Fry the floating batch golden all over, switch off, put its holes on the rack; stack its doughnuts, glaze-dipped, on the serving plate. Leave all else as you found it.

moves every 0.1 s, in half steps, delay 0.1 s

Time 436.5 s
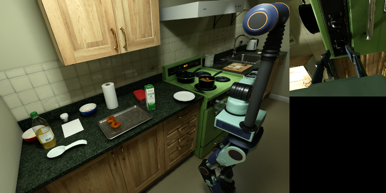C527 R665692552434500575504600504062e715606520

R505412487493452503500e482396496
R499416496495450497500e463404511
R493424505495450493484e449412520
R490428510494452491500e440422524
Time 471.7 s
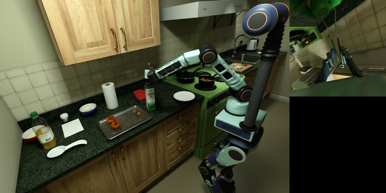C527 R507592551493515599401483496026e588545458

R598498541503520507500
R600500539503518507500
R603500536504518509500
R602502531504518509500
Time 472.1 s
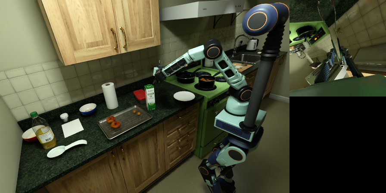C527 R529592560506513599403477508026e595539460

R600504529503518507500
R604504530503520507500
R604504528503518507500
R603506526502518509500
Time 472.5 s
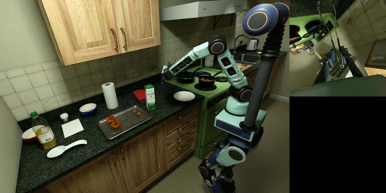C527 R551593567517511598406471520026e602535462

R605508526502518509500
R603508528502518509500
R603508528503518507500
R603508526503516507500
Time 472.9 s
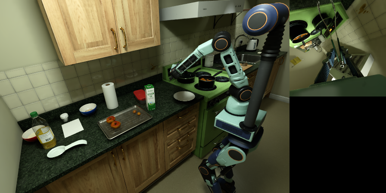C527 R574595573529511595412465531026e608532465

R603508526502516509500
R603508528500516508500
R602508529500518508500
R602508529500516508500
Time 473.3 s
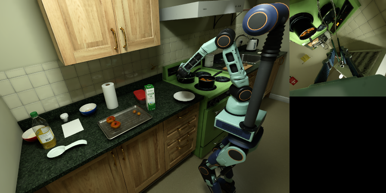C527 R597597579540512591418459541026e614529468

R602508531500516508500
R602508531500516510500
R599508535500516510500e511498515
R599508537500516508500e505500515
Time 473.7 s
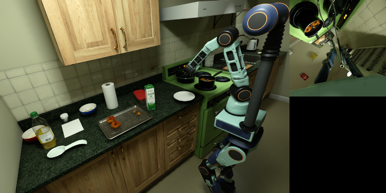C527 R619598587549515586427454550026e618528472

R596508538498516508500e506500520
R596506538498514510500e506500522
R597504543498514510500e503504525
R593506546498514510500
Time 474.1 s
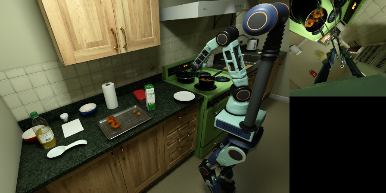C527 R641600596557519580436449558026e619529477

R589508551498514510500
R585512552498512508500
R574528546497508504500
R561542539
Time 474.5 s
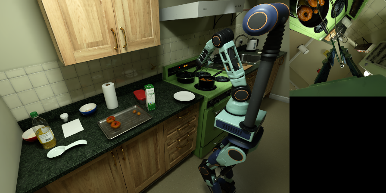C527 R659604607563524574445447565026e615532486

R547542530500500502500
R534532523
R516518512
R504506503
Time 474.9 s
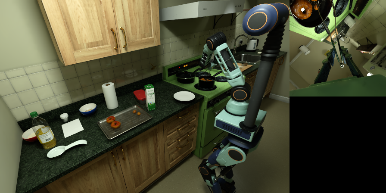C527 R667611612563525573445447565026e612537494

hold
hold
hold
hold
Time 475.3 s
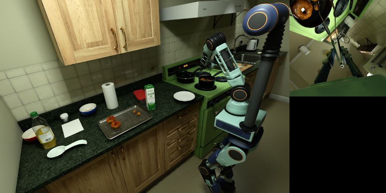C527 R667611612563525573445447565026e612537494

R498500500
hold
R498498502
hold
